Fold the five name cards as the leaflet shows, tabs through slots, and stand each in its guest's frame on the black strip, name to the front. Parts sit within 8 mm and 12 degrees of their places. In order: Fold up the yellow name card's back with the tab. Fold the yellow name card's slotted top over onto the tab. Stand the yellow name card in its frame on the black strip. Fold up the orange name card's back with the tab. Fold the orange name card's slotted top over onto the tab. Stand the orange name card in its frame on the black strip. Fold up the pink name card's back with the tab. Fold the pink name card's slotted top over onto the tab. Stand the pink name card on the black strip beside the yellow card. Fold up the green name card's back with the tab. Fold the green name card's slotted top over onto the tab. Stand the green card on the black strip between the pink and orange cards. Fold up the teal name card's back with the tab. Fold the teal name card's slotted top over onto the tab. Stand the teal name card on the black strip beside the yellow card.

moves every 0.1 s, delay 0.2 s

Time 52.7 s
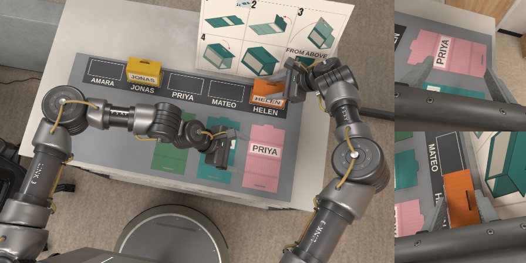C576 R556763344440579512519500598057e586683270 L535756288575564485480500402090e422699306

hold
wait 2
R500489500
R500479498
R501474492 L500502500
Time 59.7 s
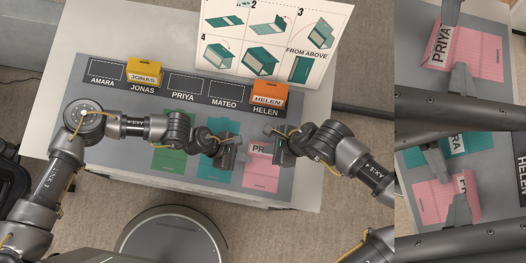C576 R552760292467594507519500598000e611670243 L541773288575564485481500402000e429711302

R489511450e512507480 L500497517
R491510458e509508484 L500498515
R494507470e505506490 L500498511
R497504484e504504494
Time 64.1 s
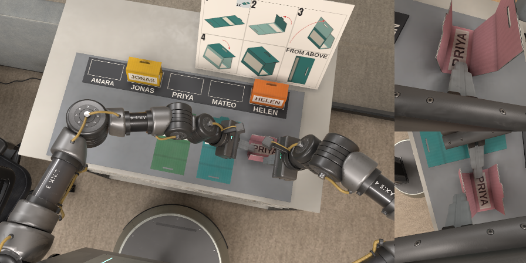C576 R550753286467594506519500598000e613668238 L543774297576563485480500402000e431711302

R506506531
R505508526
R503506515
R502503506
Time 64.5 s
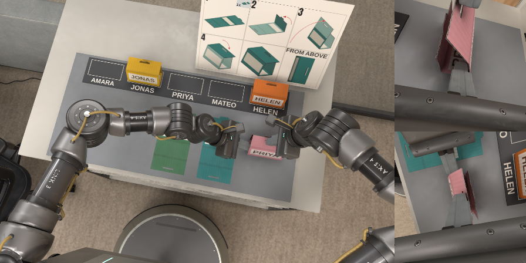C576 R553754300466594506519500598000e608669246 L543774297576563485481500402000e431711302

hold
hold
hold
hold
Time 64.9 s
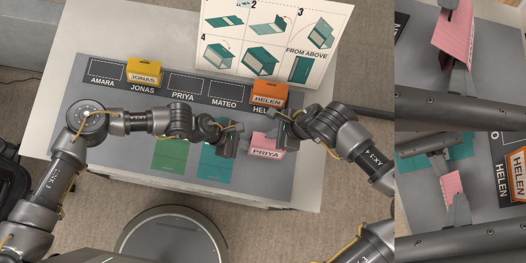C576 R553756303467594507519500598000e607669248 L543774297576563485481500402000e431711302

R501501500
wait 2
R502505504
R503509508 L499505500499501502500
R503512510
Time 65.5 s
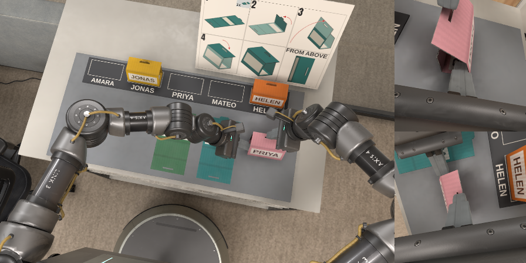C576 R553755303467594507519500598000e607669248 L543774297576563485481500402000e431711302

R502511509 L499506500500500501500
R501508504 L499506499504496500500
L499506498507492500500
R500504499 L499506498505493501500
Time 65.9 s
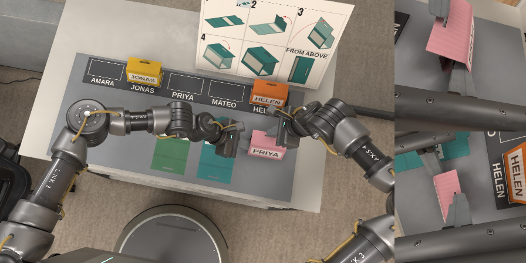C576 R554759307467594506519500598000e606672251 L543774298576563484480500402000e431711302

R500506500
R501508501
R501508501 L500506500500500501500
L499506499
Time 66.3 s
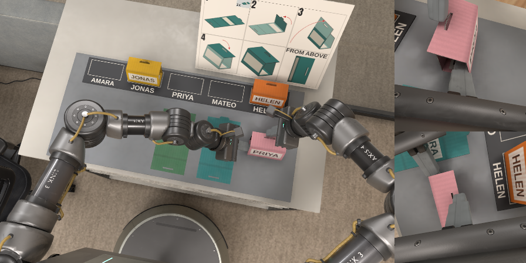C576 R554761306467594507519500598000e606673251 L543774297577563495488506401000e429712302

R500503500 L499506499500501502500
R500495500 L500506499496506503500
R500486500 L500506500492510503500
R501486501 L499506500493508503500
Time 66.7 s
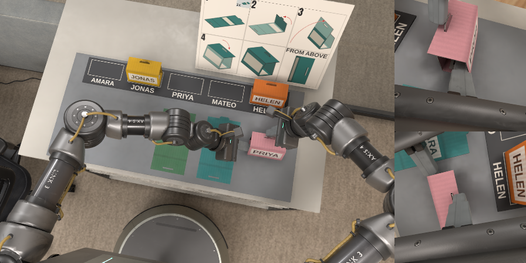C576 R554762307467594507519499598000e605673251 L543774297577563495488506401000e429712302

R500493501
hold
L499505500500500501500
hold
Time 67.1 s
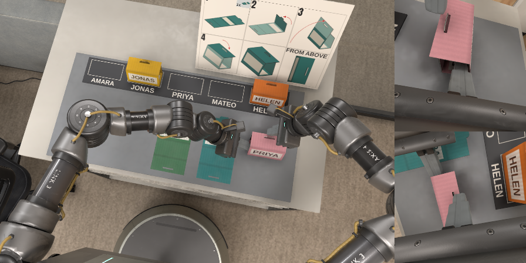C576 R554758307467594507519500598000e606671250 L543774297575564482478498402000e432711302

hold
R500500498499500500540 L498501500501498501500
R499499496499500500540 L495495501502496501500
R497499492500500500540 L485487504
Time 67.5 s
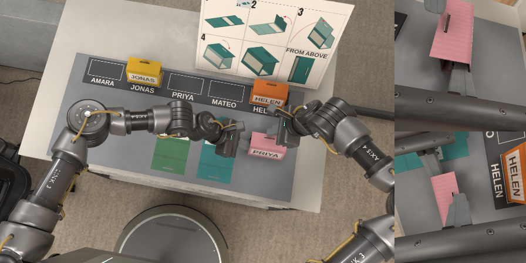C576 R554758307467594507519500598000e606671250 L543774297575563482478498402000e431711302

R496498490500500500540e504496494 L476479505e475482511
R496498488500500500540e504496494 L473476503
R496498489500499500536 L475476500
R497500491 L479477497
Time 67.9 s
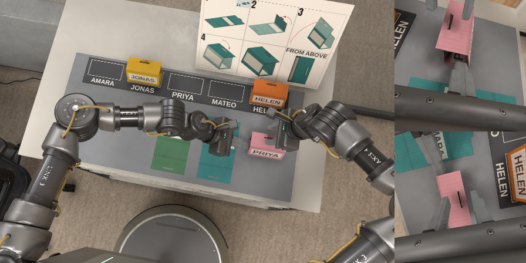C576 R554757304467594506519500598044e607670249 L536768298575564486482500402000e425707304

R498501494 L482479496
R499507496 L486483496
R499513498 L490488497
R499516499 L495493498
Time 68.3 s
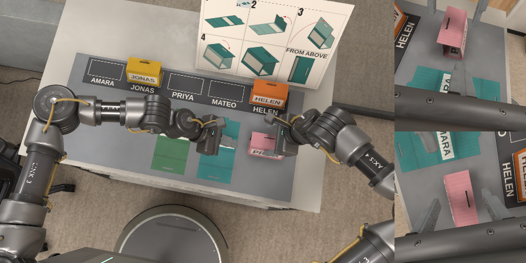C576 R553758300467594506518500598073e608670247 L528759297575564486482500402000e415700307

R500515501
R501510500 L500500499
R500504500
hold
